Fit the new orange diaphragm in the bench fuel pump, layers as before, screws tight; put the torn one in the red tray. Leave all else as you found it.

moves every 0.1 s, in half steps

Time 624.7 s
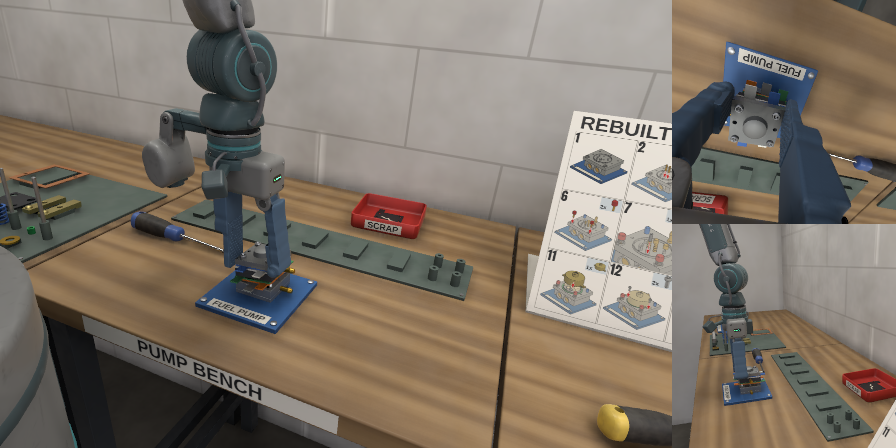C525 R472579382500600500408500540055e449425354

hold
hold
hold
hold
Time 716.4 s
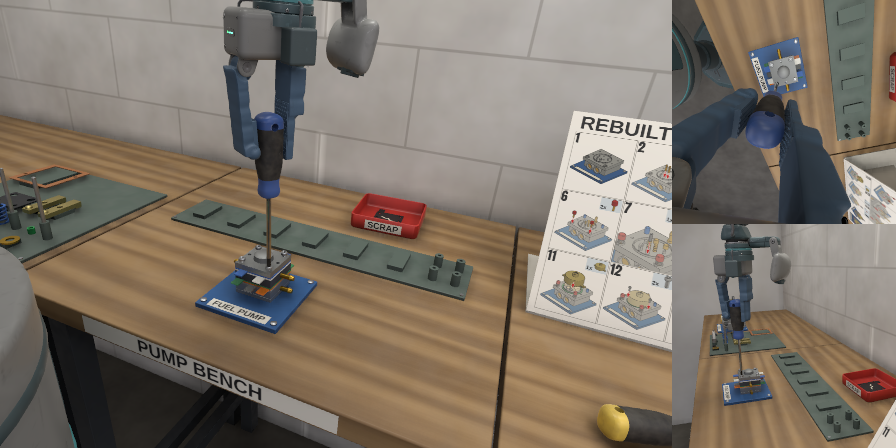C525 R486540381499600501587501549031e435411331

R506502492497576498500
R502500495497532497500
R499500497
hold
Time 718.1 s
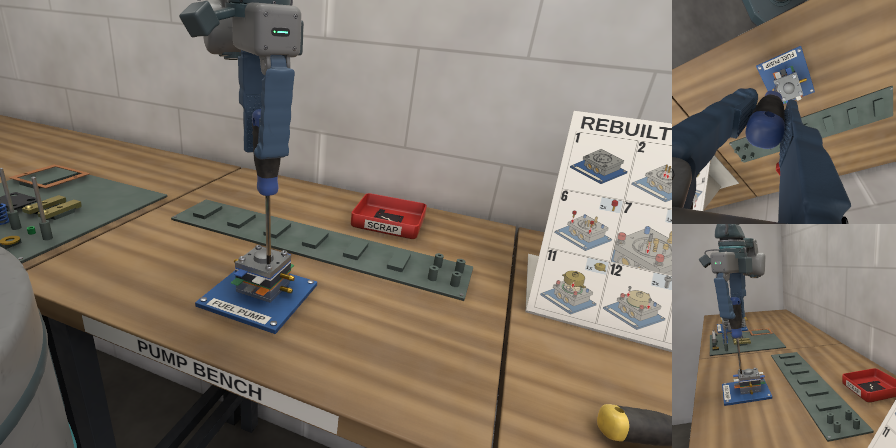C525 R480538379500600500443500582031e431409328

R495498479500374500500
R498496480500374500500
R504498482500374500500
R506498484500372500500
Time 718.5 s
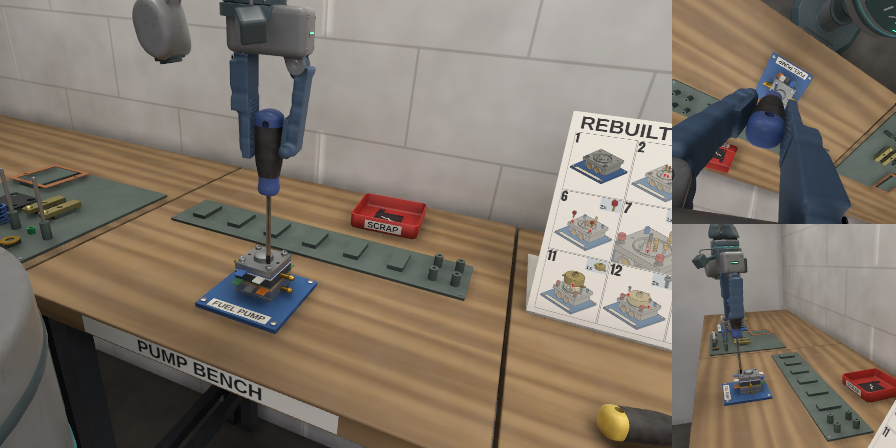C525 R480538376500600500402500518031e430408326

R509498485500372498500
R512496490500374498500
R514496493501374498500
R515498496500374500500
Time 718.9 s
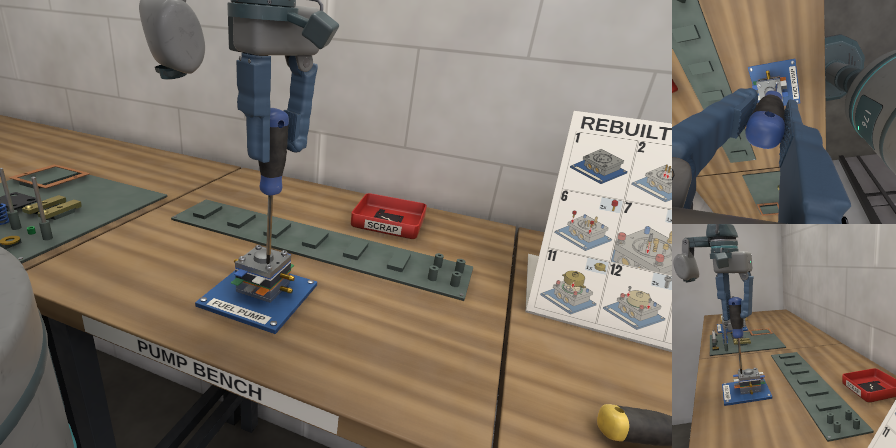C525 R483538373500600500432500426031e431409326

R516498499500374497500
R516498505501374497500
R513496509501372498500
R511496509500382498500
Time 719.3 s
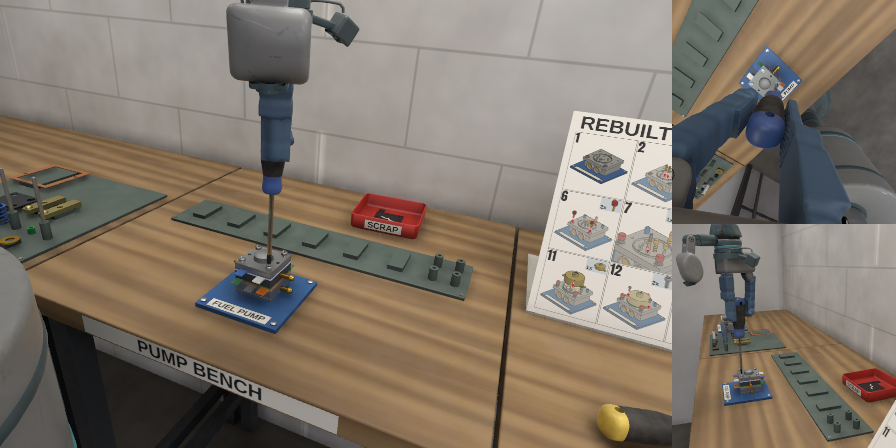C525 R486538374500600500516500401031e433409328

R505498505500424498500
R499498502500470500500
R498498499502494501500
hold
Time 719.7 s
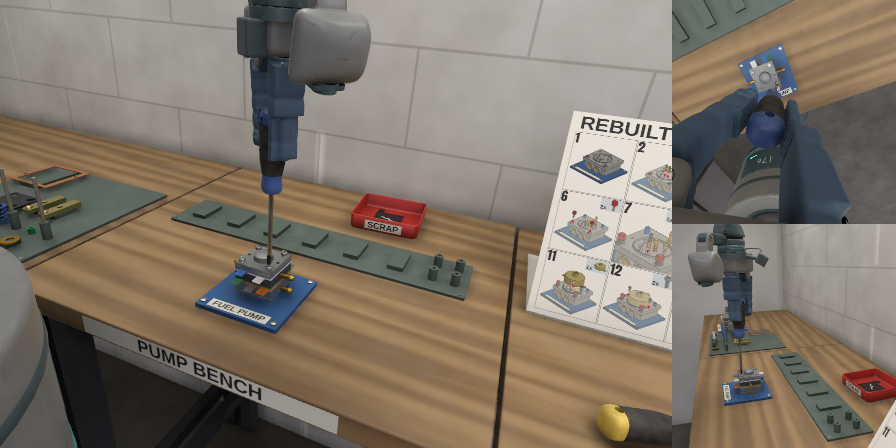C525 R487539375500600500548500412031e434410328

hold
hold
R497504498
R497508498500508500500
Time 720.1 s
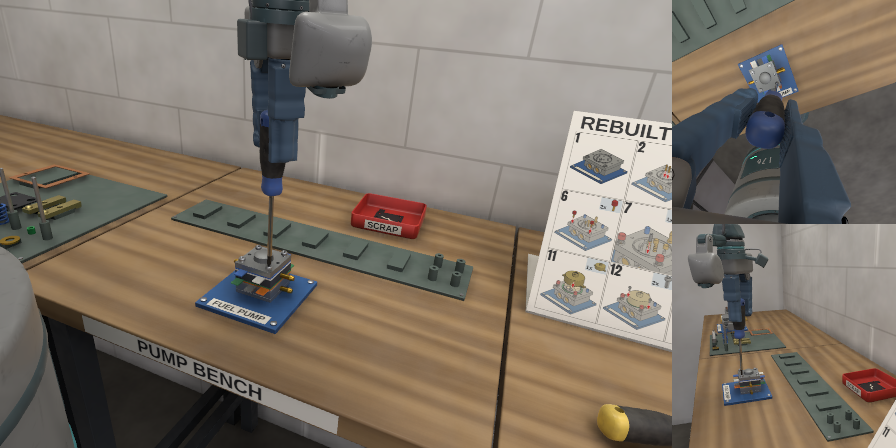C525 R487539375500600500548500412031e434410328

R492508493500548500500
R488502489500594500500
R481502488500622500500
R479500492500628500500
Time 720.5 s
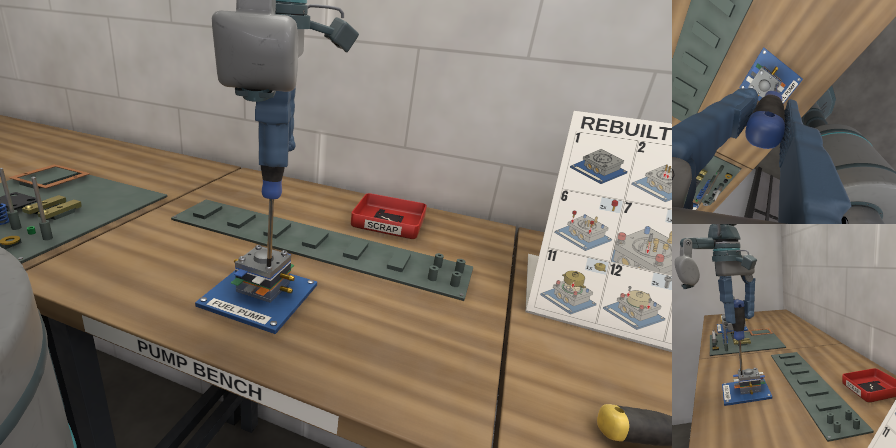C525 R485540373501600500484500401031e433409327

R478500499498626502500
R480502501499626502500
R480502506501628502500
R482502507503628503500
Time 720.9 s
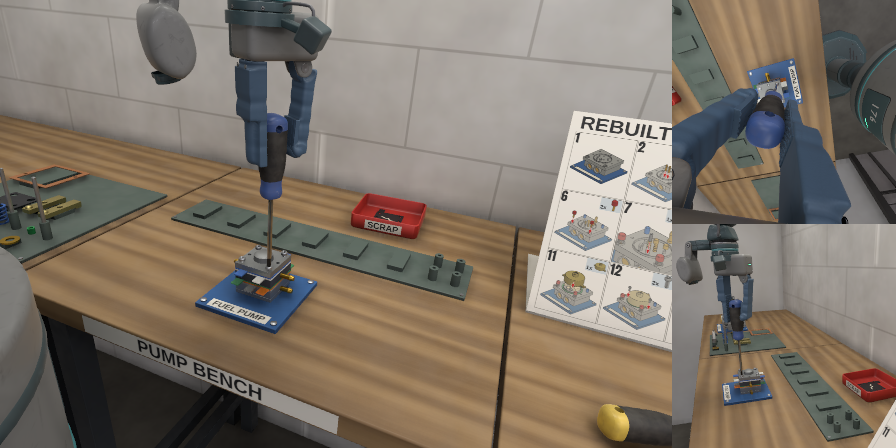C525 R482540374501600499419500442031e431409327

R486502512503626502500
R489502515501626503500
R493502517502626500500
R497502516502628500500
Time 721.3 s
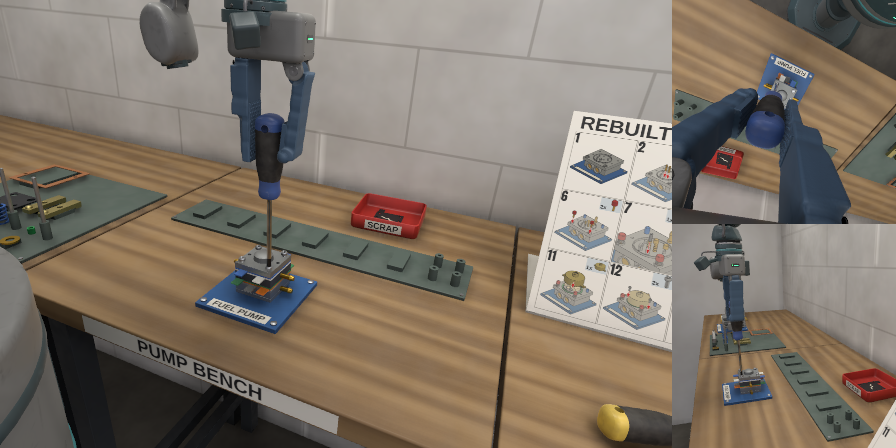C525 R480540377500600498407501538031e431409329

R502502516504628499500
R506502515502626499500
R509502513502626499500
R512502511501626498500
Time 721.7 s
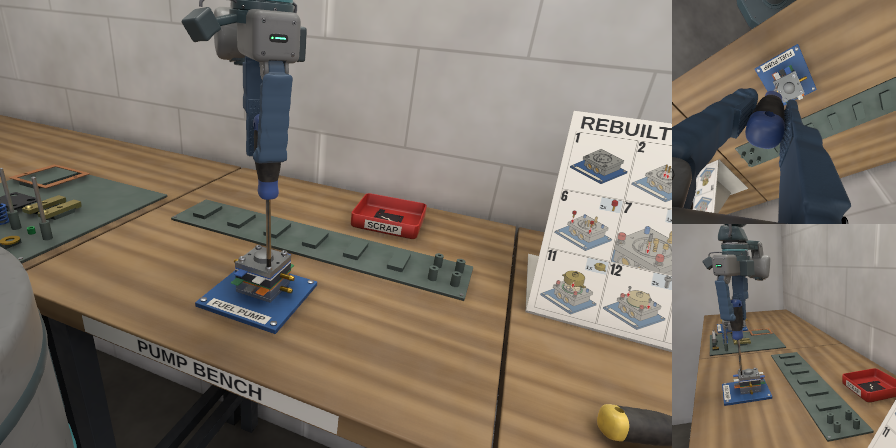C525 R481540381499600499472501596031e433410331

R515500506502628496500
R518500503500628498500
R518500499500626498500
R517500495499626498500
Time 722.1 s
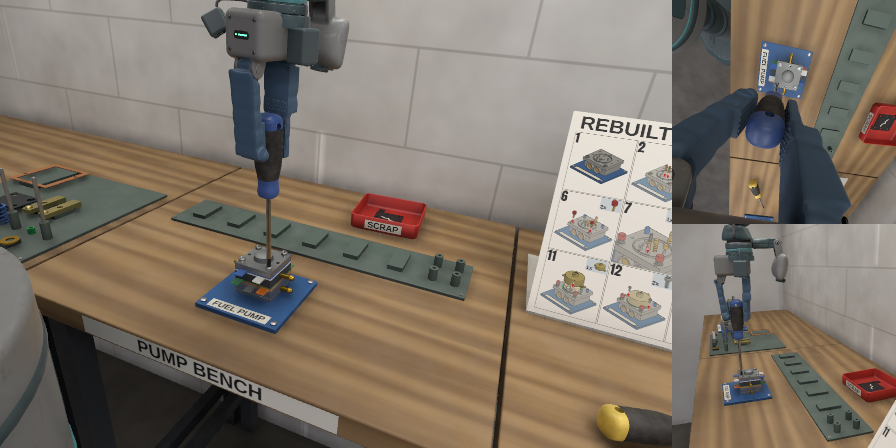C525 R485540382498600500558501582031e435411332

R515500490498626496500
R514500488497618497500
R507500490498576496500
R502500495499532497500
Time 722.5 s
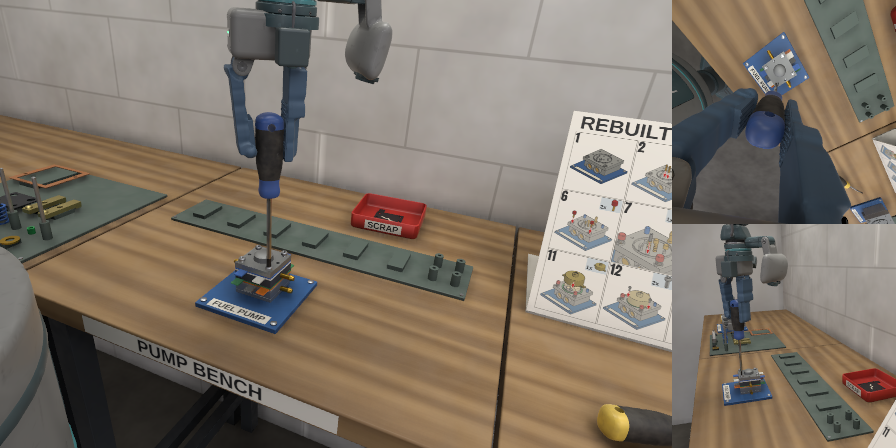C525 R487540380499600501596501528031e436411331

hold
R499500498
R499500498499498498500
R499494498
R499486498499490498500
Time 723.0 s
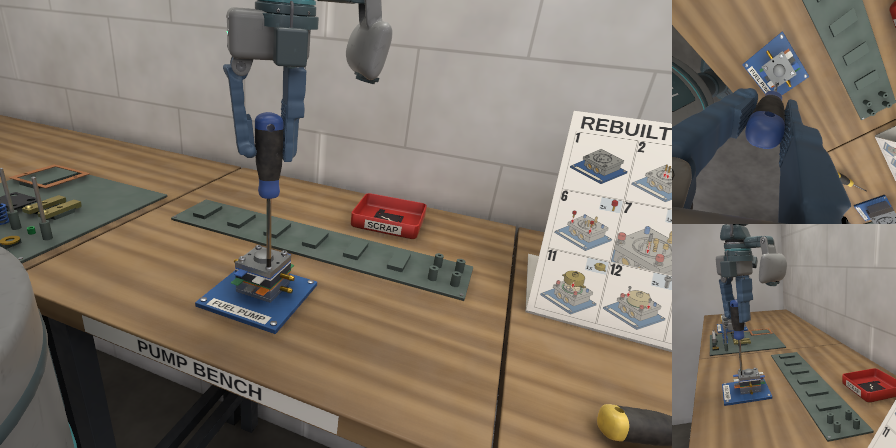C525 R487540380499600501596500526031e435411331

R491486502499448498500
R484492505499404498500
R480498506500378500500
R480498503502374501500
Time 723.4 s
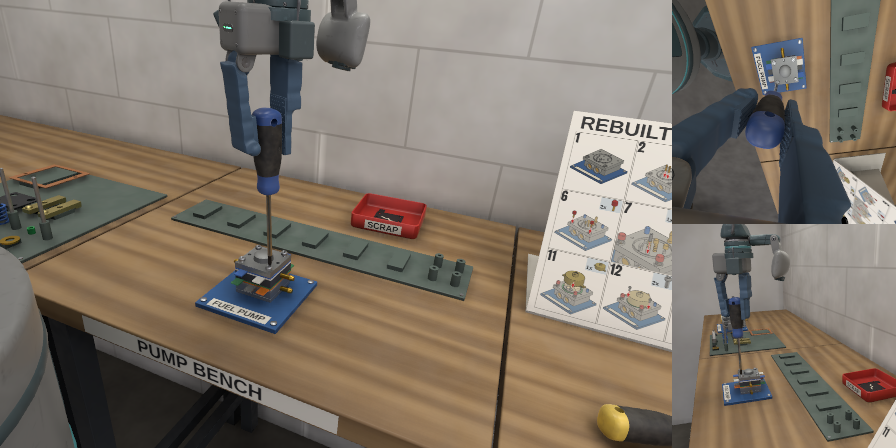C525 R485539381501600499567500574031e434410331

R479496497501374501500
R480496493500376500500
R480496489500374500500
R483498487502374500500
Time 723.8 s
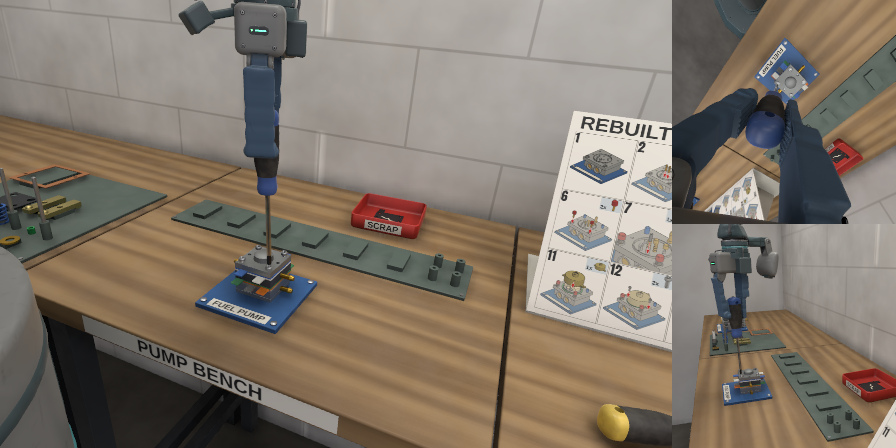C525 R482538381500600500496500600031e431409329

R488498484502374500500
R492498482500374500500
R495498482498374499500
R497498481499374499500
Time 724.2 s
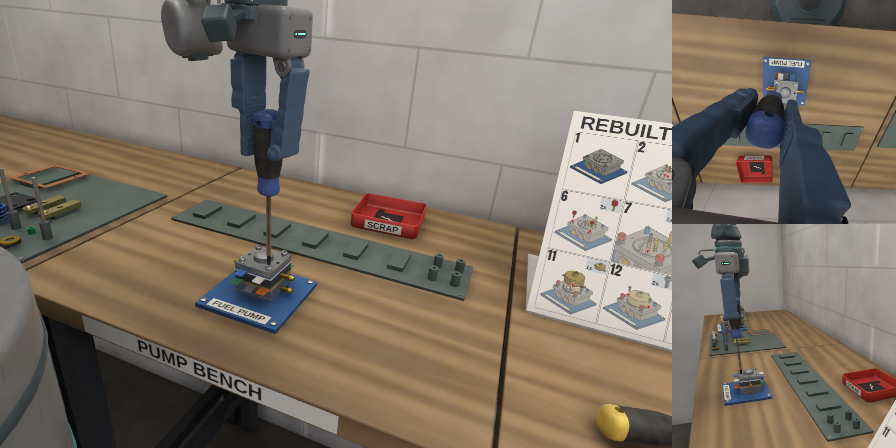C525 R480538377500600500413500550031e430409327

R502498483500374500500
R508496483500374500500
R511496485500374500500
R512498488500374498500
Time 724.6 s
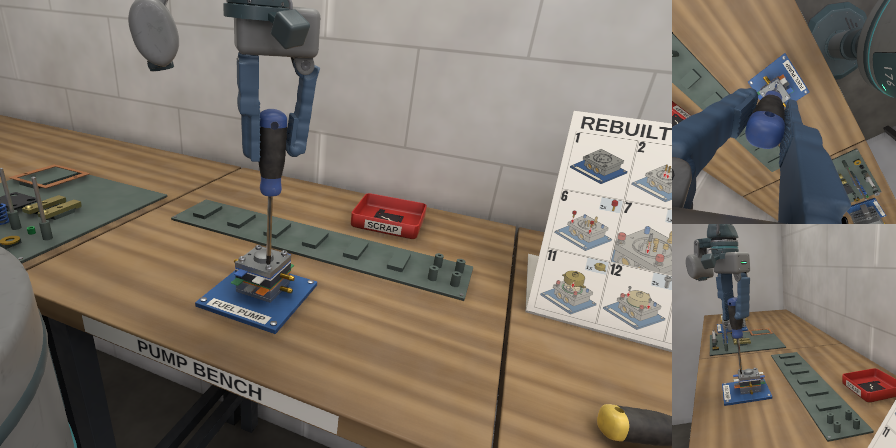C525 R481538374500600500407499463031e430409326

R514498493501374498500
R515498496501372498500
R515496502500372497500
R515496506501374497500
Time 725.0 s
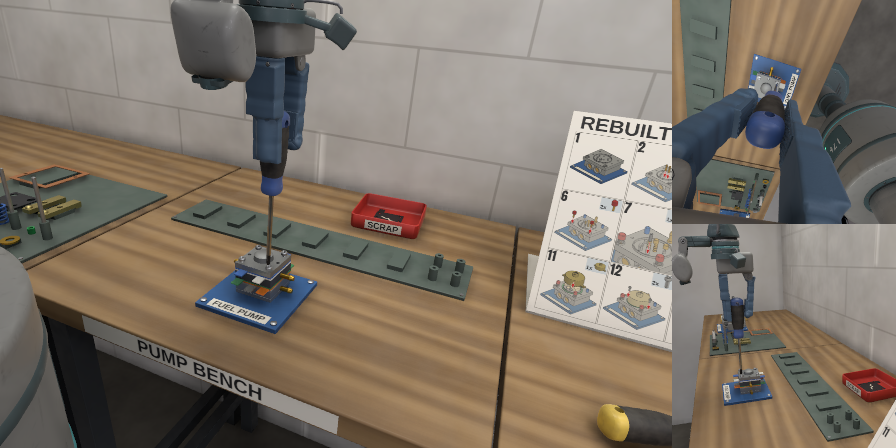C525 R485539373500600500471500404031e432409327

R513496509499374498500
R511498509500382500500
R505498507502424500500
R499498502503470499500
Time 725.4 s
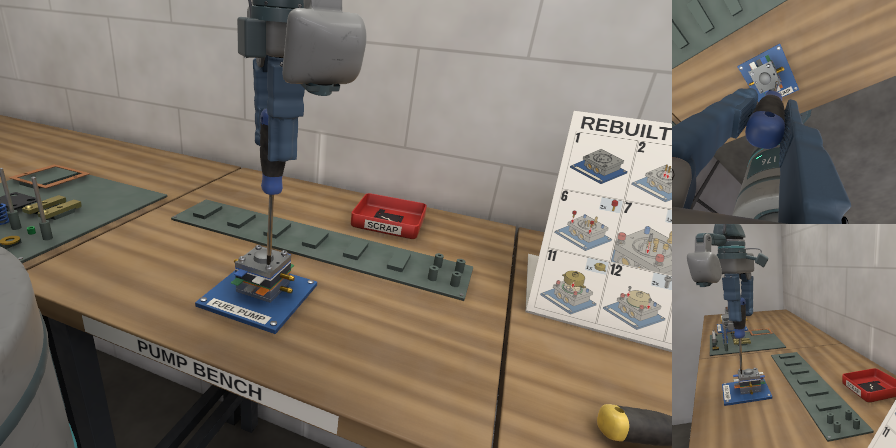C525 R487539375500600499546500411031e434410328

R497496496501494498500
hold
R498498499
hold
